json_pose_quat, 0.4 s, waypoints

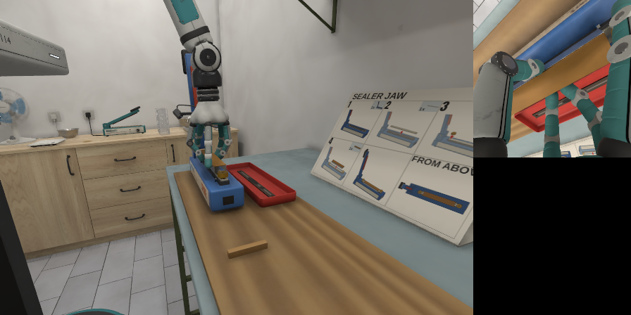R 551 14 110, 0 -1 -100, 100 9 0, 28, tips 0 -29 146, 94 -31 143, 11 14 146, -11 15 146, -98 -32 141. Camera 473 -615 266, 22 94 -25, 97 -24 -4
{"arm": {"position": [0.551, 0.014, 0.110], "rotation": [0.003, 0.675, 0.738, -0.003], "gripper": 0.028, "thumb": [0.000, -0.029, 0.146], "index": [0.094, -0.031, 0.143], "middle": [0.011, 0.014, 0.146], "ring": [-0.011, 0.015, 0.146], "little": [-0.098, -0.032, 0.141]}}

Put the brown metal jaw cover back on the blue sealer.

{"arm": {"position": [0.550, 0.014, 0.098], "gripper": 0.013, "thumb": [0.000, -0.020, 0.143], "index": [0.094, -0.030, 0.144], "middle": [0.012, 0.006, 0.143], "ring": [-0.012, 0.009, 0.144], "little": [-0.100, -0.033, 0.140]}}
